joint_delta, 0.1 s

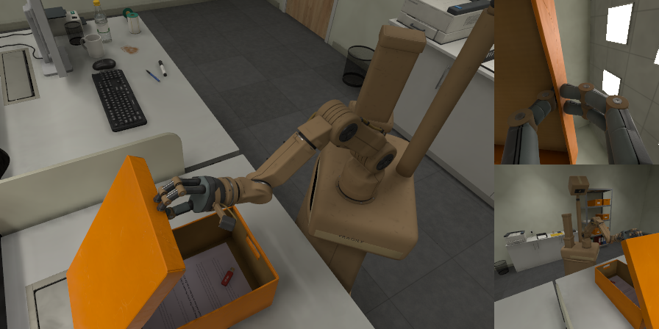R joints 45 40 91 20 -75 21, 459 -391 462, 67 -64 37, -26 26 93, 0, tips 0 -20 125, 10 -9 111, -10 -8 110. Torso joints 450. Camera 765 -175 928, -68 -15 -72, -27 96 6

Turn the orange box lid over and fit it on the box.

R527489522457484544500t500518493i500488489m500495496
